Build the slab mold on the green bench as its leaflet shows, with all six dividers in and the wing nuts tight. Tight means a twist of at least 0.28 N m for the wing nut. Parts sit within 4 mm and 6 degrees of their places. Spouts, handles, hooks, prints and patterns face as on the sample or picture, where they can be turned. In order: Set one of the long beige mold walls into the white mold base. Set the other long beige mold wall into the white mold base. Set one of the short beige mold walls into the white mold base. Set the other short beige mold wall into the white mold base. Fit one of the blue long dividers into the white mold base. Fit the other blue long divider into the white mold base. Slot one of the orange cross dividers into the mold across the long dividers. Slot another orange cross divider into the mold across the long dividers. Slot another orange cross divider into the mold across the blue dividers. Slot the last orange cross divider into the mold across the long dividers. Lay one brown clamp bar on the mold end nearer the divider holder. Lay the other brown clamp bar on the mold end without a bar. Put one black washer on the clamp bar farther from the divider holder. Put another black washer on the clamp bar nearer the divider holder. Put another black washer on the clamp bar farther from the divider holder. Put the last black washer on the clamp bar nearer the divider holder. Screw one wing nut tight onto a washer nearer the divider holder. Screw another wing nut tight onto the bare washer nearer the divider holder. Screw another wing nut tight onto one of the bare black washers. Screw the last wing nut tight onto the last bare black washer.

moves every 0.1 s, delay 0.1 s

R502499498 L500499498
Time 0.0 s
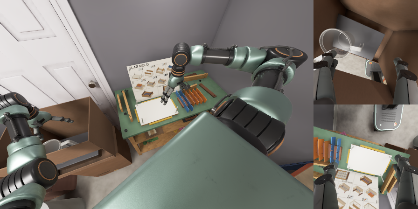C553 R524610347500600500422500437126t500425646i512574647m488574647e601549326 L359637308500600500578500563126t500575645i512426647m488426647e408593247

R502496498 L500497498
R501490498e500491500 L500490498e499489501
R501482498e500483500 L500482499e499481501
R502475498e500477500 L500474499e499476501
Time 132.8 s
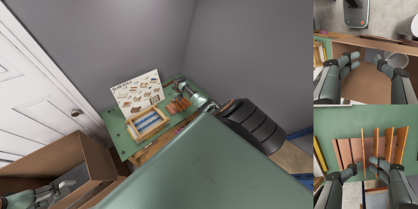C553 R546685395508600505582491557015t500483645i512515646m488515646e567609318 L395635235511599508424513436028t500523645i512478646m488478646e398594153

R500514499
R500519498
R500519499
R500517499
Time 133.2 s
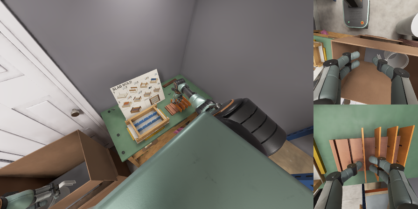C553 R546690395508600505582491557015t500484645i512515646m488515646e565610318 L395635235511599508424513436028t500523645i512478646m488478646e398594153

R500511499
R501505499
R500501499
R500499499500500501500
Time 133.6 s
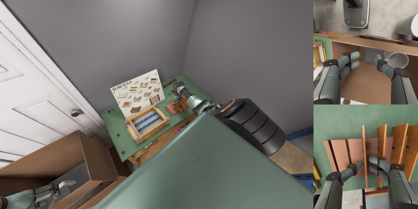C553 R546695394508600505582491557015t500483645i512515646m488515646e561610319 L395635235511599508424513436028t500523645i512478646m488478646e398594153

hold
R501499499
Rt500503500i500497500m500496500
Rt500504500i500496500m500495500
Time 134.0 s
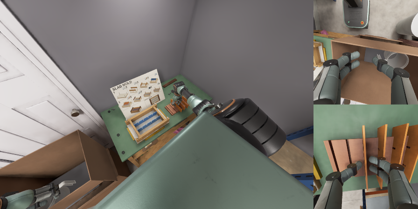C553 R546695394507600505582492557015t500484645i512515646m488515646e561610319 L395635235511599508424513436028t500523645i512478646m488478646e398594153

Ri500496500
Rt500504500i500496500m500495500
Rt500504500i500496500m500495500
Rt500504500i500496500m500495500
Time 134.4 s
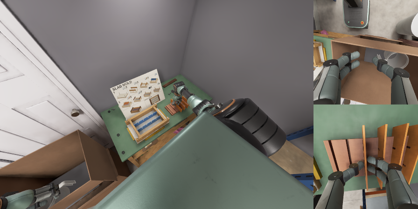C553 R546695394507600505582492557005t500488645i512511646m488510647e561610319 L395635235511599508424513436028t500523645i512478646m488478646e398594153

Rt500504500i500495500m500495500
Rt500499500i500495500m500500499
Rt500503499i500498499m500497499
Rt500509496i500495497m500493497
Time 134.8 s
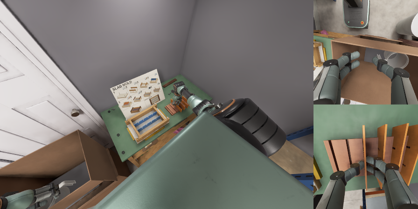C553 R546695394507600505582492557002t500489646i512507647m488508647e561610319 L395635235511599508424513436028t500523645i512478646m488478646e398594153

Rt500515493i500492495m500489495
Rt500515492i500491495m500488494
Rt500514493i500490496m500488495
Ri500490496
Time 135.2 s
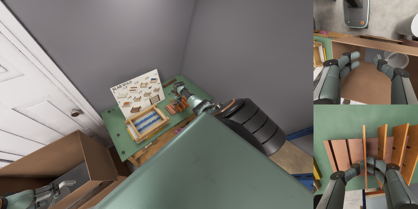C553 R546695394507600505582492557000t500491645i512507646m488507646e561610319 L395635235511599508424513436028t500523645i512478646m488478646e398594153

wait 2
R501487500
R501474499
R501460499
R499453497
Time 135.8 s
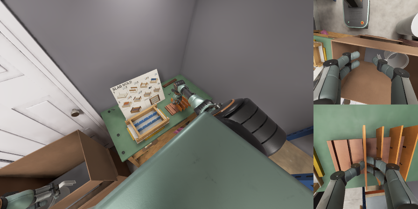C553 R546690395507600505582491557000t500491645i512507646m488507647e565610318 L395635235511599508424513436028t500523645i512478646m488478646e399594153

R495448495
R487453489
R474465481
R462479474
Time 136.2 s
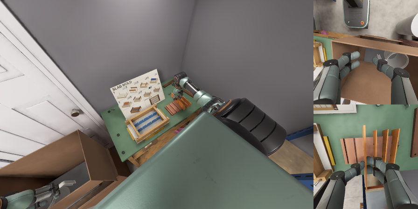C553 R543671393507600505582491557000t500491645i512507646m488507647e573606318 L395635235510599508424513436028t500523645i512478646m488478646e398594153

R455489469499499500500
R453493467
R454496468
R455498468
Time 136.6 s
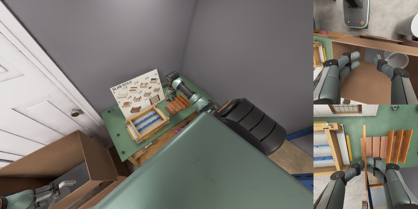C553 R526665381507600505581492558000t500491645i512507646m488507647e568612313 L395635235510599508424513436028t500523645i512478646m488478646e398594153

R454502467
R454505468
R454508469
R454510468
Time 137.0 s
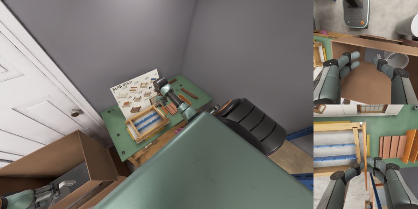C553 R508666368507600505581492558000t500491645i512507646m488507647e553621305 L395635235510599508424513436028t500523645i512478646m488478646e398594153

R456512469500499500500
R457514469
R459514470
R462513473
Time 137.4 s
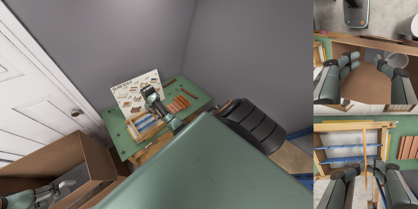C553 R489671356507600504581492558000t500491645i512507646m488507647e534626292 L395635235511599508424513436028t500523645i512478646m488478646e399594153

R473513480500500501500
R485512489
R495507495
R500502499
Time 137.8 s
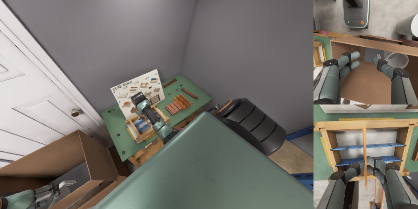C553 R477677347507600504581492558000t500491645i512507646m488507647e524626284 L395635235511599508424514436028t500523645i512478646m488478646e399594153

hold
hold
hold
hold
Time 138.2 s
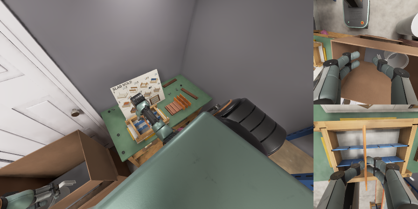C553 R476677347507600504581492558000t500491645i512507646m488507647e523626283 L395635235511599508424513436028t500523645i512478646m488478646e399594153

R501500500500499500500
R501502500501498499500
R502503500
R501504499500499499500
